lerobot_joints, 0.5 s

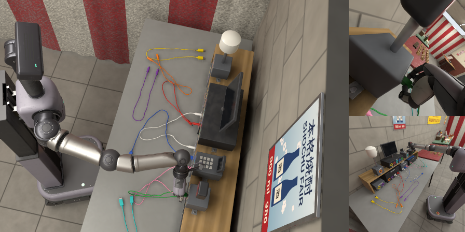R joints 84 40 109 37 33 101 -74, 575 -485 224, 10 -13 -99, -41 -91 8, 3, tips 12 28 90, 15 51 92, 5 38 52, -9 37 47. Torso joints 792. Base. Camera 357 -803 1816, 15 40 -91, 98 -21 7
{"j1.pos": 83.6, "j2.pos": 40.0, "j3.pos": 109.2, "j4.pos": 37.0, "j5.pos": 32.7, "j6.pos": 100.5, "j7.pos": -73.9, "grip.pos": 4, "thumb_x.pos": 12.4, "thumb_y.pos": 28.3, "thumb_z.pos": 89.5, "index_x.pos": 15.0, "index_y.pos": 50.6, "index_z.pos": 91.8, "middle_x.pos": 5.4, "middle_y.pos": 37.6, "middle_z.pos": 52.4, "ring_x.pos": -9.1, "ring_y.pos": 36.8, "ring_z.pos": 46.8, "t1.pos": 792.0, "forward.pos": 0.0, "left.pos": 0.0, "turn_left.pos": 0.0}

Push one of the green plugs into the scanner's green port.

{"j1.pos": 84.6, "j2.pos": 38.0, "j3.pos": 109.5, "j4.pos": 32.9, "j5.pos": 33.6, "j6.pos": 98.1, "j7.pos": -75.9, "grip.pos": 0, "thumb_x.pos": 19.5, "thumb_y.pos": 53.1, "thumb_z.pos": 72.1, "index_x.pos": 22.2, "index_y.pos": 24.9, "index_z.pos": 69.8, "middle_x.pos": 5.4, "middle_y.pos": 37.5, "middle_z.pos": 52.4, "ring_x.pos": -9.1, "ring_y.pos": 36.7, "ring_z.pos": 46.8, "t1.pos": 792.1, "forward.pos": 0.0, "left.pos": 0.0, "turn_left.pos": 0.0}
